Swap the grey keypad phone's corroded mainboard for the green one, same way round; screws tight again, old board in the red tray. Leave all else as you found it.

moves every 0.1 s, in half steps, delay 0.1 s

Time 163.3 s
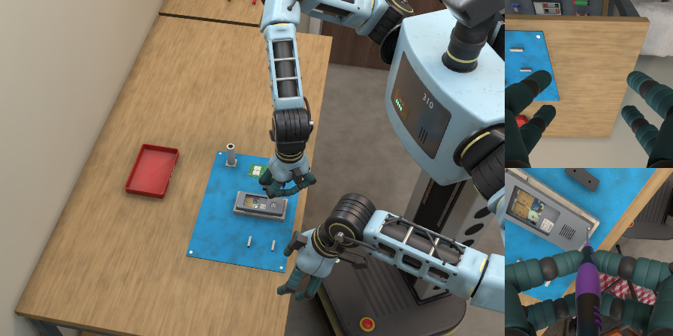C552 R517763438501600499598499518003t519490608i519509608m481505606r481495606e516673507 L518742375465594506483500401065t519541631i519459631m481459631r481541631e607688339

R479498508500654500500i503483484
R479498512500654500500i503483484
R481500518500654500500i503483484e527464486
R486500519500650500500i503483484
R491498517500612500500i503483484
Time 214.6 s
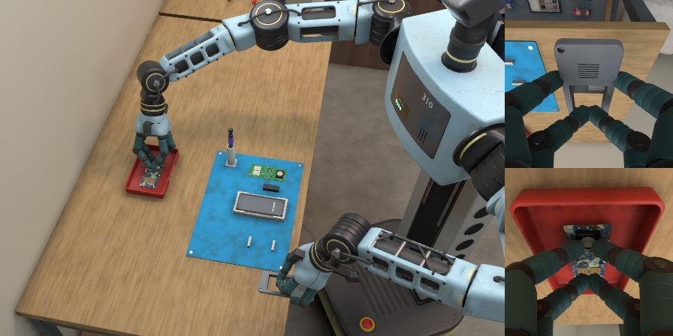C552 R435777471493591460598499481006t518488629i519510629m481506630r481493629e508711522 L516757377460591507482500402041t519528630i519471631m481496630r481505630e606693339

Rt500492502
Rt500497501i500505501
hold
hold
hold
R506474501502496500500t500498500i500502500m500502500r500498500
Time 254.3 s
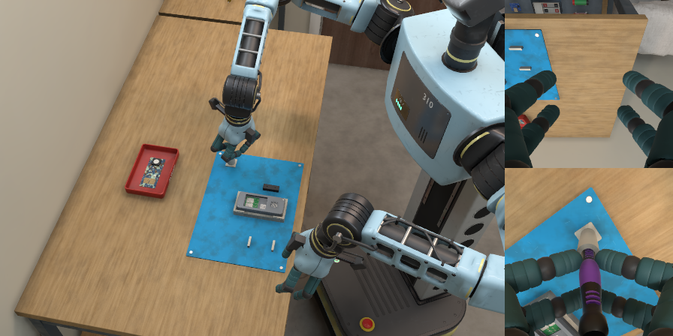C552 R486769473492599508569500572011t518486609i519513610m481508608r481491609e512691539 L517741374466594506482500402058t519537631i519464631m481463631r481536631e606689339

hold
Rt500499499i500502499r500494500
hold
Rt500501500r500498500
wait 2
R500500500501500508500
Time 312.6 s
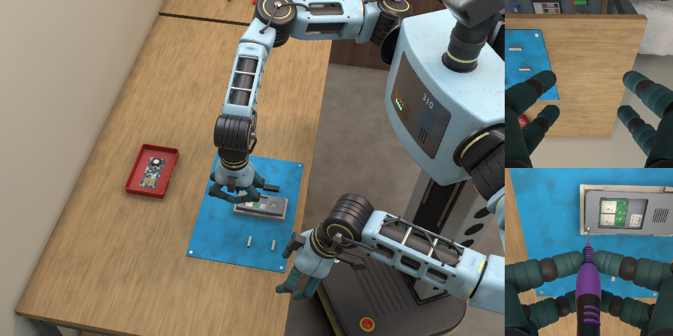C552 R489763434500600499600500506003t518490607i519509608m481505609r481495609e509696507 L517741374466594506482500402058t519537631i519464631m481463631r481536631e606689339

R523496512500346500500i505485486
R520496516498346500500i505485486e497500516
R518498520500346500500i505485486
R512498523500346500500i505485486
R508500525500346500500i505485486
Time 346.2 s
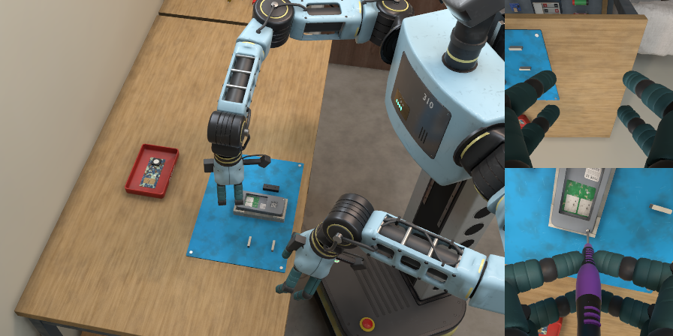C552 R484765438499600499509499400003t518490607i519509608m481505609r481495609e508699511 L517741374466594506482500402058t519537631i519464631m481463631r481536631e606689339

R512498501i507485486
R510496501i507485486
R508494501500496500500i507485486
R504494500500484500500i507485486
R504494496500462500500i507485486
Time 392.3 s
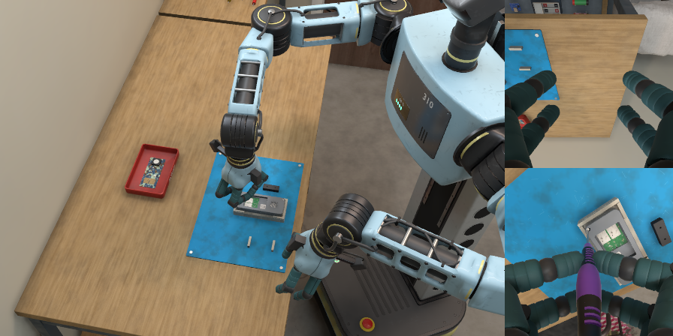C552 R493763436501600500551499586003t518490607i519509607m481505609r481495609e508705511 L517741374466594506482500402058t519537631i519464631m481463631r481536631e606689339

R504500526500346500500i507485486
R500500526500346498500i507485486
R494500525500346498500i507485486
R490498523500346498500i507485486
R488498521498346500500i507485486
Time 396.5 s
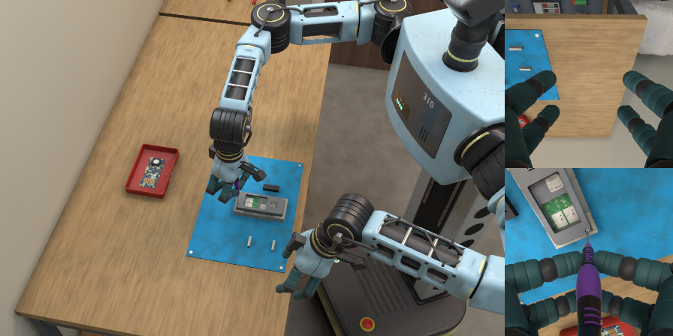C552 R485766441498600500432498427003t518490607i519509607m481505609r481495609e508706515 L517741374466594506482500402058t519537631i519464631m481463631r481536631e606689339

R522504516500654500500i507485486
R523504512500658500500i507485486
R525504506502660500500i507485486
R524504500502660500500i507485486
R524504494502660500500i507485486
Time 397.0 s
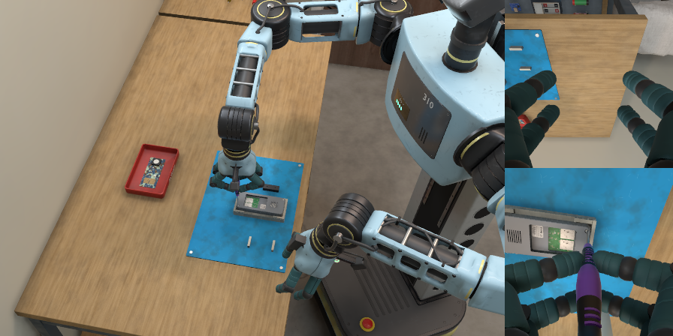C552 R490766443499600501403499525003t518490607i519509607m481505609r481495609e508706517 L517740374466594506482500402058t519537631i519464631m481463631r481536631e606690339

R521504488502658500500i507485486
R519506486502658500500i507485486
R515504483500658498500i507485486
R510504481500660498500i507485486
R504504480500660498500i507485486
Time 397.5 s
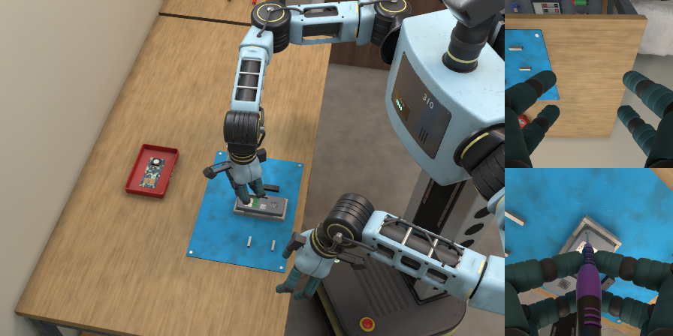C552 R493766439501600501478499597003t518490607i519509607m481505609r481495609e508707514 L517741374466594506482500402058t519537631i519464631m481463631r481536631e606690339

R500506478502660498500i507485486
R494506480502658500500i507485486
R490506483502658500500i507485487
R485506485500658500500i507485487e503500484
R481504490500660498500i507485487e501498486
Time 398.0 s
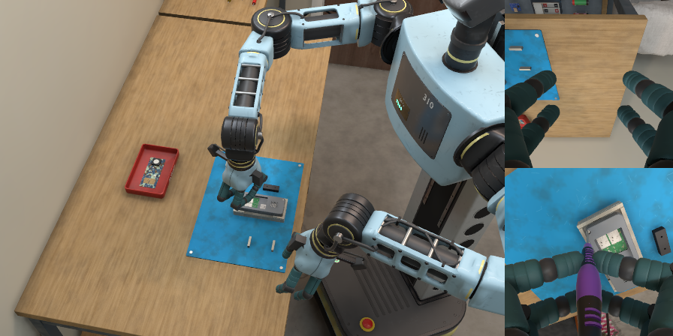C552 R492766435501600500576499565003t518490607i519509607m481505609r481495609e508707510 L517741374465594506482500402058t519537631i519464631m481463631r481536631e606690339

R479506494500660498500i507485486 Le498492502
R478504498500660498500i507485486
R476504504500658500500i507485486
R477506510500658500500i507485486
R479506516498658500500i507485486
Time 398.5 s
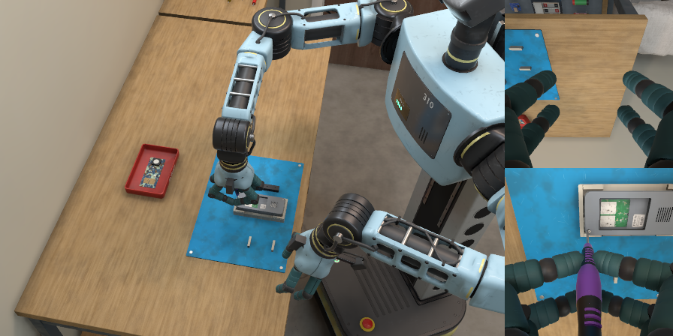C552 R487766434501600499592499462003t518490607i519509607m481505609r481495609e508706508 L517741374466594506482500402058t519537631i519464631m481463631r481536631e606689339

R482504520498660500500i507485486
R486506521498660500500i507485486
R490504521500642500500i507485486
R495500516500596500500i507485486
Ri507485486
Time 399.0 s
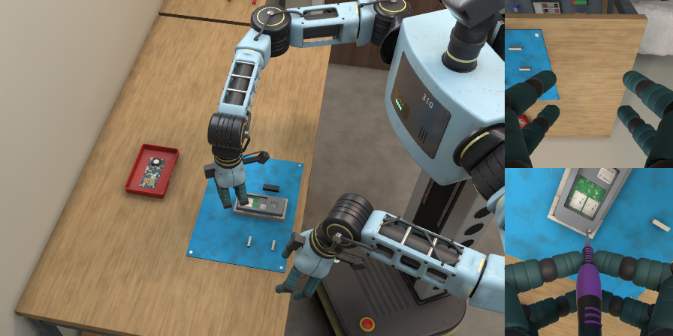C552 R484766437499600498517499401003t518490607i519509607m481505609r481495609e508706512 L517741374466594506482500402058t519537631i519464631m481463631r481536631e606689339

R500500504i507485486
Ri507485486
Ri507485486
Ri507485486
Ri507485486
Ri507485486
R502498502i507485486
R502490502i507485486
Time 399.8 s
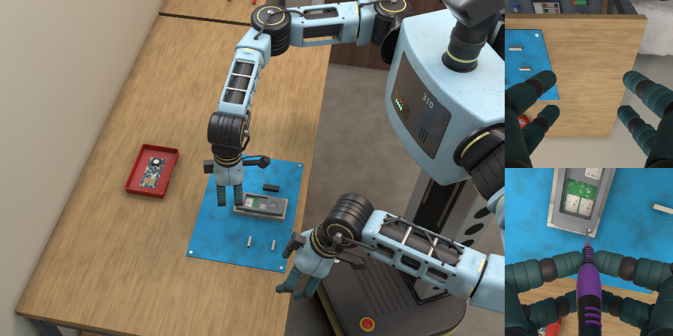C552 R484766438499600498509499400003t518490607i519509607m481505609r481495609e508706512 L517741374466594506482500402058t519537631i519464631m481463631r481536631e606689339

R502484500500496500500i507485486
R502484498500484500500i507485486
R503490494498462500500i507485486
R507494489498422500500i507485486
R509496487498386500500i507485486
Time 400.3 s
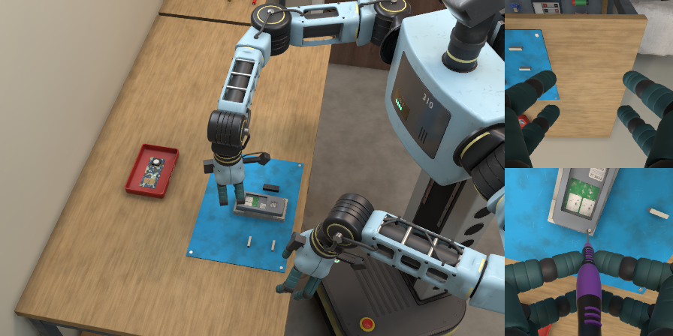C552 R484764437499600498527498404003t518490607i519509607m481505609r481495609e508705511 L517741374466594506482500402058t519537631i519464631m481463631r481536631e606689339

R513496485500360500500i507485486
R517496486500350502500i507485486
R521496490500346502500i507485486
R524496494498346500500i507485486
R524496500500346500500i507485486
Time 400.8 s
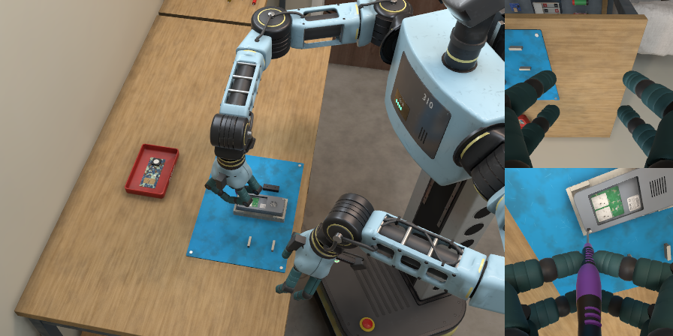C552 R487764434501600498596499472003t518490607i519509607m481505609r481495609e508706509 L517741374466594506482500402058t519537631i519464631m481463631r481536631e606689339

R524496504500346500500i507485486
R525494508500346500500i507485486
R523494512498346500500i507485486
R520496518498346500500i507485486
R516498521498346500500i507485486
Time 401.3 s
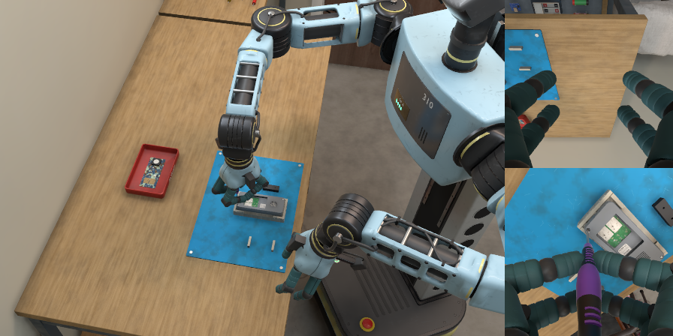C552 R492763435502600500571499571003t518490607i519509607m481505609r481495609e508706510 L517741374466594506482500402058t519537631i519464631m481463631r481536631e606689339

R510500525500346500500i507485486
R506500526500346500500i507485486
R500498526500346500500i507485486
R496498524500346500500i507485486
R490498525500346500500i507485486
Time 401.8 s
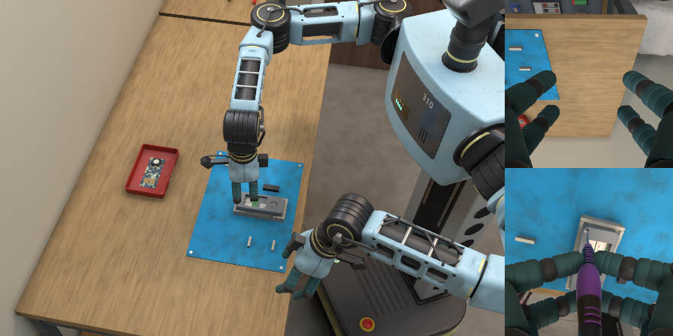C552 R493763440501600502472499596003t518490607i519509607m481505609r481495609e508706514 L517741374466594506482500402058t519537631i519464631m481463631r481536631e606689339

R488500521500346500500i507485486
R484500520500346500500i507485486
R481498514500346500500i507485486
R479498510498346500500i507485486
R478498504498346500500i507485486
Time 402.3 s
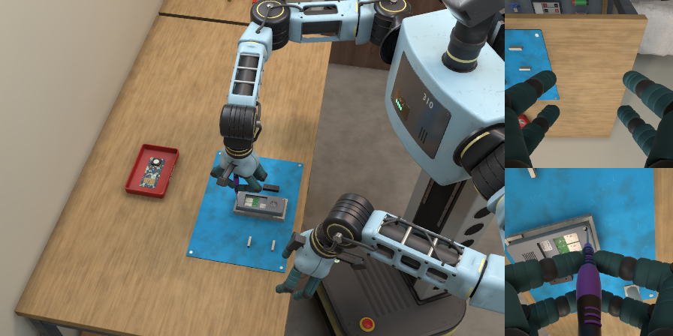C552 R489763443499600502402499521003t518490607i519509607m481505609r481495609e508705516 L517741374466594506482500402058t519537631i519464631m481463631r481536631e606689339

R478500500498346500500i507485486
R479500494500346500500i507485486
R481500490500346500500i507485486
R485498487500360500500i507485486
R491498491500402500500i507485486
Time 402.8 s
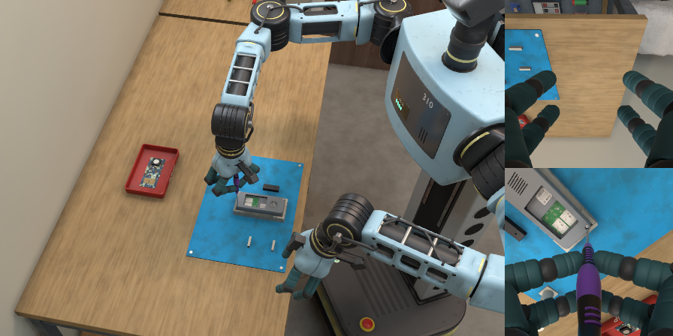C552 R485763441498600500433499425003t518490607i519509607m481505609r481495609e508706515 L517741374466594506482500402058t519537631i519464631m481463631r481536631e606689339

Ri507485486
Ri507485486
Ri507485486
Ri507485486
Ri507485486
R502502502498500502500i507485486
R504508500i507485486
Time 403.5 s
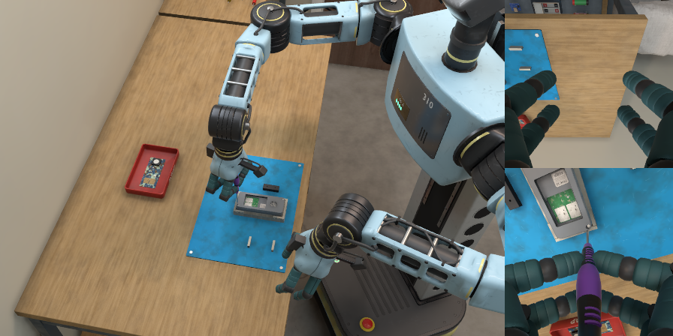C552 R484763440498600500452499412003t518490607i519509607m481505609r481495609e508706514 L517741374466594506482500402058t519537631i519464631m481463631r481536631e606689339

R504510500i507485486
R502510500i507485486
R502508500i507485486
R500508502t500510493i507485486
R502508502i507485486
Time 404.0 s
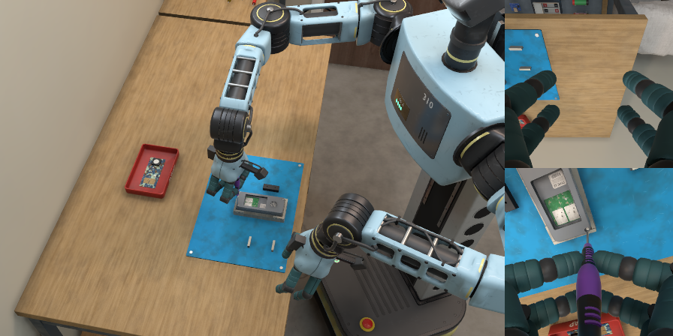C552 R484765440498600499452498412003t518490607i519509607m481505609r481495609e508707514 L517741374466594506482500402058t519537631i519464631m481463631r481536631e606689339

R502508502i507485486
R502508502i507485486
Ri507485486
Ri507485486
Ri507485486
Ri507485486
Ri507485486
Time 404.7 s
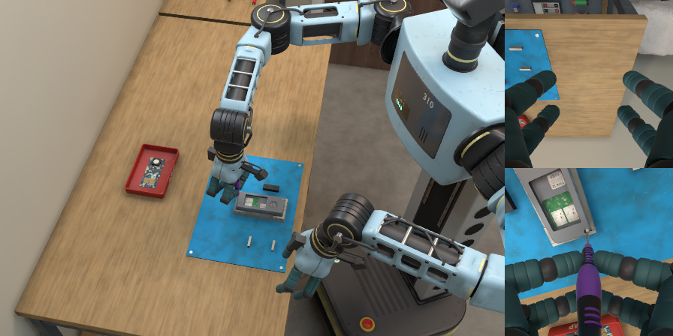C552 R485766440498600499452498412003t518490607i519509607m481505609r481495609e508707514 L517741374466594506482500402058t519537631i519464631m481463631r481536631e606689339

R500504502i507485486
R502500502i507485486
R502496502i507485486
Ri507485486
R502498502i507485486
R502502502i507485486
R502506502i507485486
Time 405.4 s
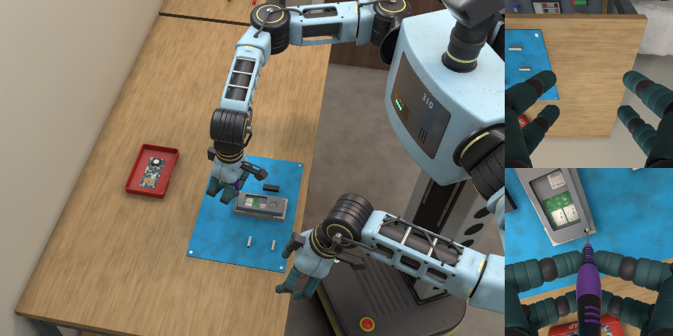C552 R485766440498600499452498412003t518490607i519509607m481505609r481495609e508707514 L517741374466594506482500402058t519537631i519464631m481463631r481536631e606689339

Ri507485486
Ri507485486
Ri507485486
Ri507485486
Ri507485486
Ri507485486
R502502504i507485486
R500498504i507485486
R500496504i507485486
Ri507485486
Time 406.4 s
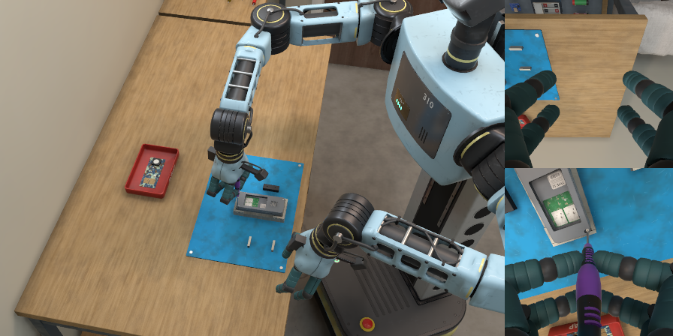C552 R485766440498600499452498412003t518490607i519509607m481505609r481495609e508707514 L517741374466594506482500402058t519537631i519464631m481463631r481536631e606689339

R502500504i507485486
R502504504i507485486
R502506504i507485486
Ri507485486
Ri507485486
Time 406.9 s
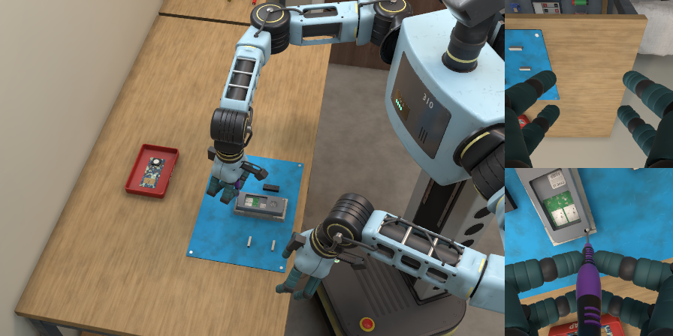C552 R485766440497600499452498412003t518490607i519509607m481505609r481495609e508707514 L517741374466594506482500402058t519537631i519464631m481463631r481536631e606689339

Ri507485486
Ri507485486
Ri507485486
R500504502i507485486
R500500500i507485486
R502496500i507485486
Ri507485486
R502498500i507485486
R502502502i507485486
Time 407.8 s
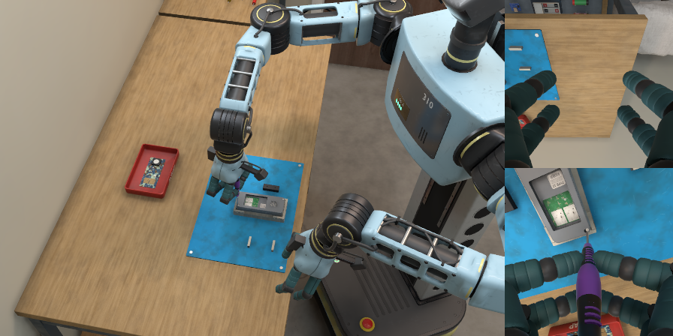C552 R484765440498600499452498412003t518490607i519509608m481505609r481495609e508707514 L517741374466594506482500402058t519537631i519464631m481463631r481536631e606689339

R502506502t499510492i507485486
Ri507485486
Ri507485486
Ri507485486
Rt500510492i507485486
Ri507485486
Ri507485486
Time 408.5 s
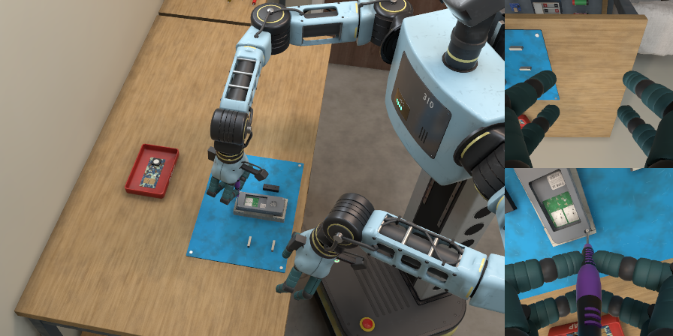C552 R485766440498600499452498412003t518490607i519509607m481505609r481495609e508707514 L517741374466594506482500402058t519537631i519464631m481463631r481536631e606689339

R505504506500534500500i507485486
R509504511500582500500i507485486
R515504513500624500500i507485486e498496504
R519506514500648500500i507485486
R523506510500656500500i507485486
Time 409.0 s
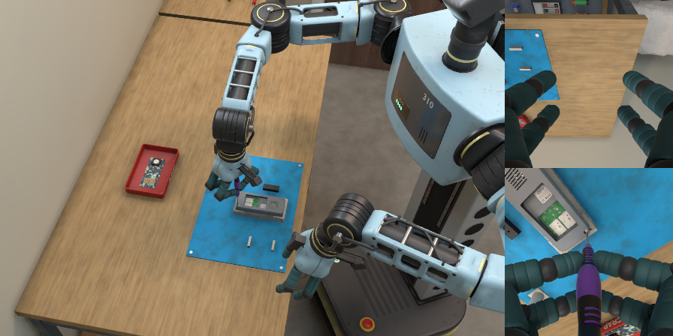C552 R486766441497600500414498449003t518490607i519509607m481505609r481495609e508706515 L517741374466594506482500402058t519537631i519464631m481463631r481536631e606689339

R525504506500658498500i507485486
R524504500500658498500i507485486
R524504496500660498500i507485486
R523504490502660500500i507485486
R521504486502660500500i507485486
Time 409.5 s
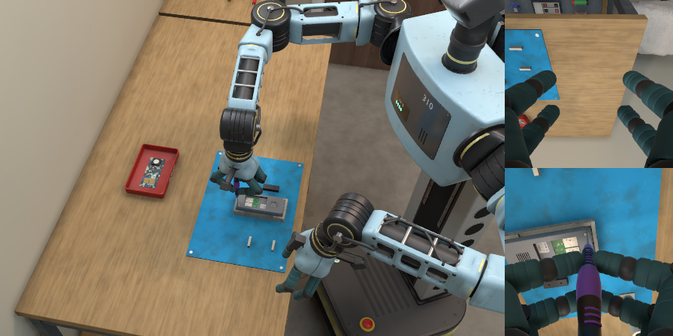C552 R491766441500600502415499553003t518490607i519509607m481505609r481495609e508707515 L517740374466594506482500402058t519537631i519464631m481463631r481536631e606689339

R517506482502660500500i507485486
R512506481500658500500i507485486
R508506479500658500500i507485486
R502506478500658500500i507485486
R496504478500660498500i507485486
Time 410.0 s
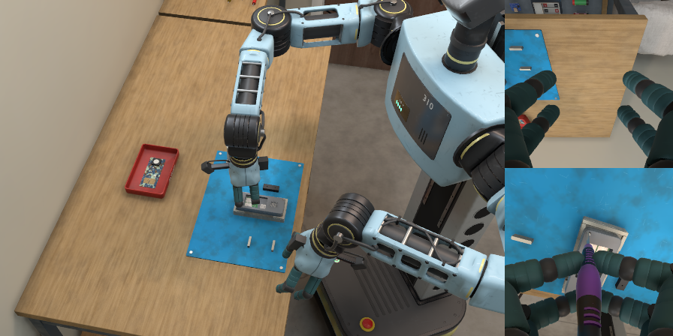C552 R493766437501600501508498600003t518490607i519509607m481505609r481495609e508708511 L517740374465594506482500402058t519537631i519464631m481463631r481536631e606689339

R492504479498660498500i507485486
R486504483498660500500i507485486
R483506485500660500500i507485486
R479506490500658500500i507485486
R477506494500658500500i507485486
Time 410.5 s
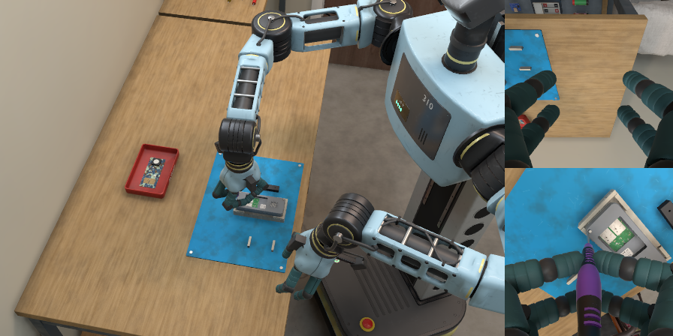C552 R490766433502600499593499538003t518490607i519509607m481505609r481495609e509708508 L517740374466594506482500402058t519537631i519464631m481463631r481536631e606689339

R478504500498658500500i507485486
R476506506498660500500i507485486
R479506512498660500500i507485486
R481506516498660500500i507485486
R484506520500660500500i507485487
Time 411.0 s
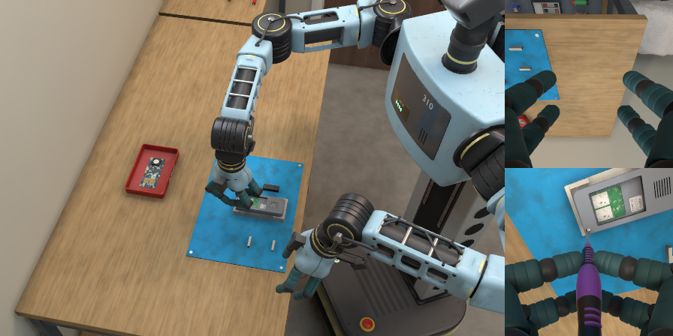C552 R486766434500600498576499435003t518490607i519509607m481505609r481495609e508709509 L517741374466594506482500402058t519537631i519464631m481463631r481536631e606689339

R488506523500658500500i507485487
R492506521498624500500i507485487
R497506514498576500500i507485487
Ri507485487
Ri507485486
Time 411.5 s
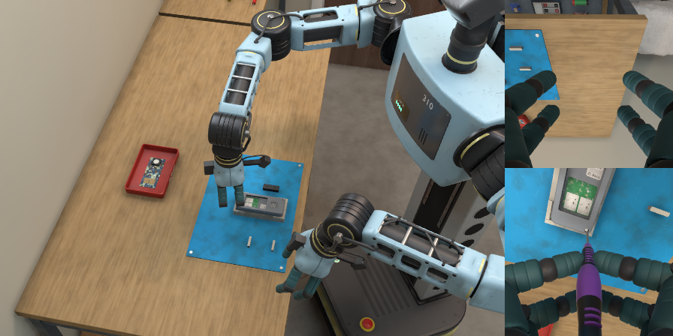C552 R484766437498600498511498401003t518490607i519509607m481505609r481495609e508709511 L517740374465594506482500402058t519537631i519464631m481463631r481536631e606689339

Ri507485486
R500506502500502500500i507485487
Ri507485487
Ri507485487
R502504502i507485486
R502496502i507485486
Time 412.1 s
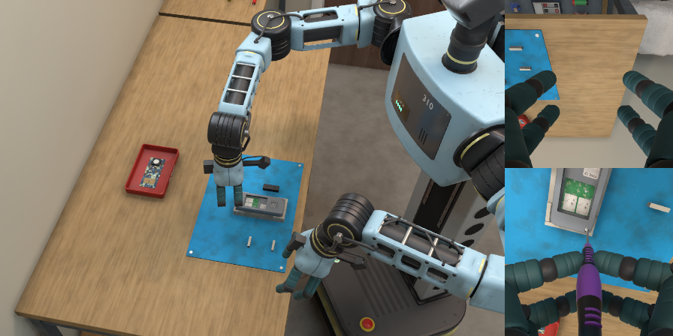C552 R484766437499600498509498400003t518490607i519509607m481505609r481495609e508709511 L517740374466594506482500402058t519537631i519464631m481463631r481536631e606689339

R502490504500496500500i507485487
R502490502498484500500i507485486
R504490498498462500500i507485486
R507494491498422500500i507485486
R511494487500386500500i507485486
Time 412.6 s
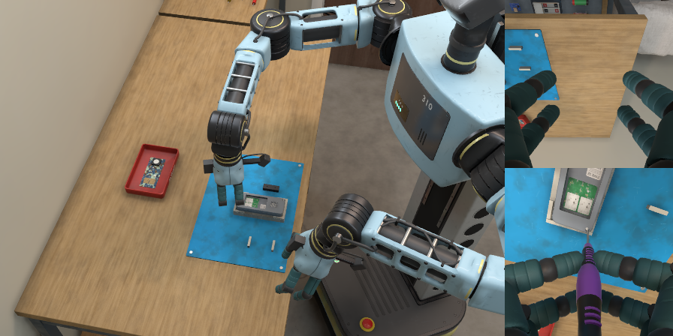C552 R484765437499600498521498402003t518490607i519509608m481505609r481495609e508709511 L517741374466594506482500402058t519537631i519464631m481463631r481536631e606689339

R513496485500360502500i507485486
R517496486500350502500i507485486
R521496488500346502500i507485486
R524496494500346500500i507485486
R524496498500346500500i507485486
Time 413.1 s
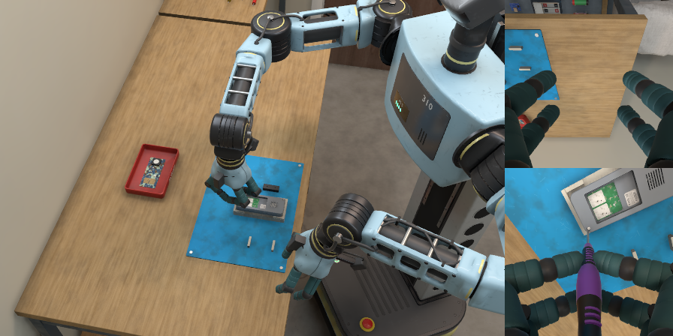C552 R487764434500600498592499461003t518490607i519509608m481505609r481495609e508708509 L517741374466594506482500402058t519537631i519464631m481463631r481536631e606689339

R524496504500346500500i507485486
R523496508500346500500i507485486
R521496514500346500500i507485486
R520496518500346500500i507485486
R516498521500346500500i507485486
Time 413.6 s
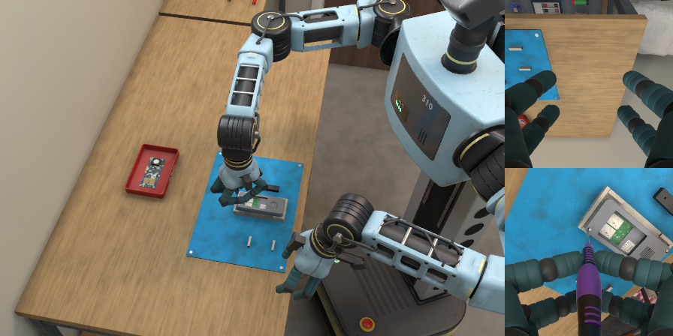C552 R491763434502600500578499562003t518490607i519509608m481505609r481495609e508708510 L517741374466594506482500402058t519537631i519464631m481463631r481536631e606689339

R512498523500346500500i507485486
R506498526500346498500i507485486
R500498526500346498500i507485486
R496498526500346498500i507485486
R492500525498346500500i507485486
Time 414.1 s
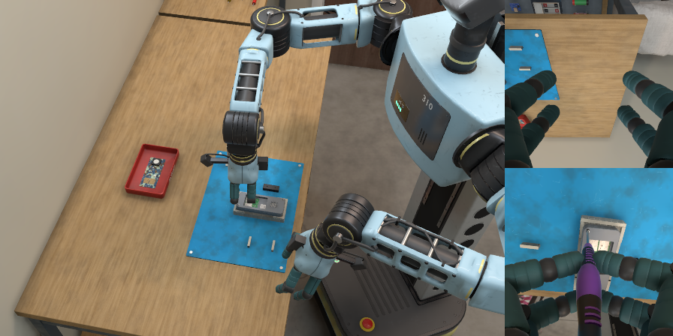C552 R493763439502600502483498598003t518490607i519509608m481505609r481495609e508708513 L517741374466594506482500402058t519537631i519464631m481463631r481536631e606689339

R488500523498346500500i507485486
R483500518498346500500i507485486
R479498514500346500500i507485486
R479498508500346500500i507485486
R478498504500346500500i507485486
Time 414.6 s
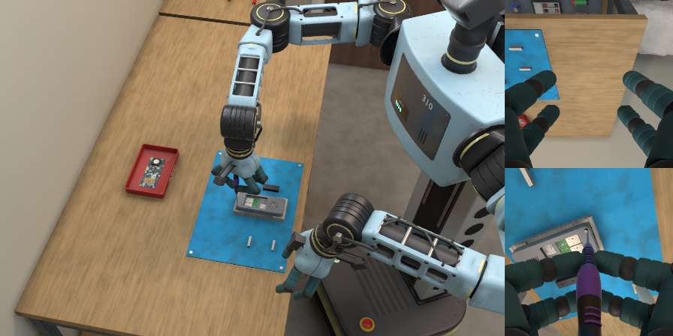C552 R490763442499600502405499532003t518490607i519509608m481505609r481495609e508707516 L517741374466594506482500402058t519537631i519464631m481463631r481536631e606689339

R480500500500346500500i507485486
R480500496498346500500i507485486
R481500490498346500500i507485486
R485498487498360502500i507485486
R491498491500402502500i507485486
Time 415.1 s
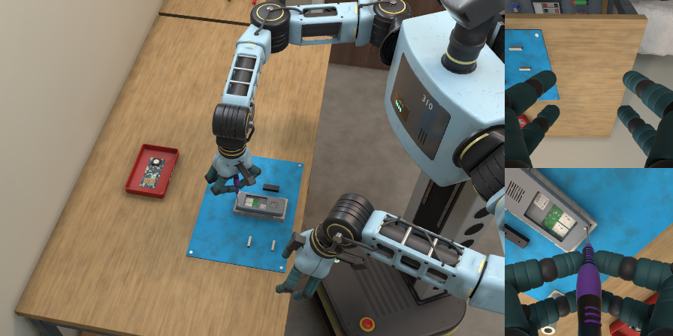C552 R485763441498600500426499432003t518490607i519509608m481505609r481495609e508707515 L517741374466594506482500402058t519537631i519464631m481463631r481536631e606689339

R496498496i507485486
R500500500500480500500i507485486
Ri507484486
Ri507484486
Ri507485486
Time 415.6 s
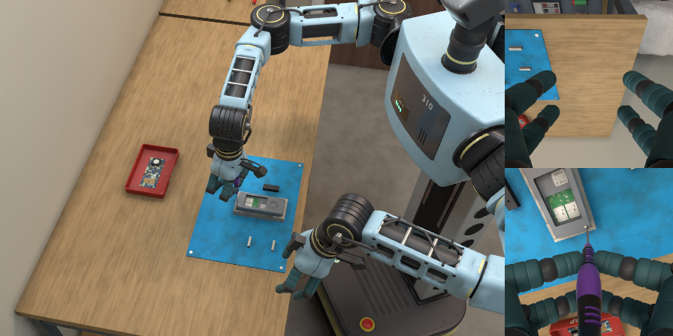C552 R484763440498600499452498412003t518490607i519509608m481505609r481495609e508707514 L517741374466594506482500402058t519537631i519464631m481463631r481536631e606689339

Ri507485486
R502502504i507484486
R505506506i507484486
R505508506i507484486
R503510506i507484486
R502508504i507484486
R502508502i507484486
